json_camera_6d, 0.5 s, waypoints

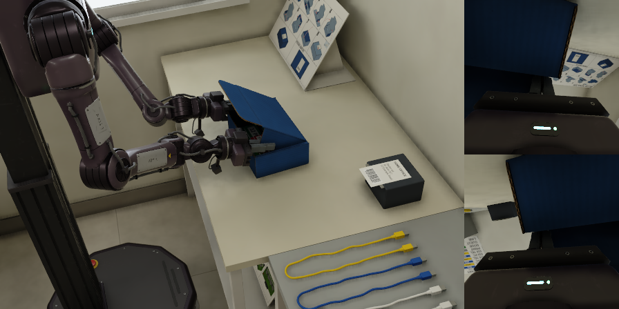R 107 -27 1577, 95 -6 30, -26 -67 70, 3. L 37 -157 1739, 92 -11 37, -37 -51 78, 3. Base. Camera 1099, -8 -76 -64
{"right": {"position": [0.107, -0.027, 1.577], "rotation": [-0.159, 0.743, 0.650, -0.262, -0.666, 0.698], "gripper": 0.003}, "left": {"position": [0.037, -0.157, 1.739], "rotation": [-0.104, 0.854, 0.509, -0.370, -0.508, 0.778], "gripper": 0.003}, "base": [0.000, 0.000, 0.000]}

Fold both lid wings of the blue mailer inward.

{"right": {"position": [0.107, -0.027, 1.576], "rotation": [-0.161, 0.744, 0.649, -0.252, -0.667, 0.701], "gripper": 0.016}, "left": {"position": [0.037, -0.157, 1.739], "rotation": [-0.096, 0.854, 0.511, -0.378, -0.507, 0.775], "gripper": 0.016}, "base": [0.000, 0.000, 0.000]}
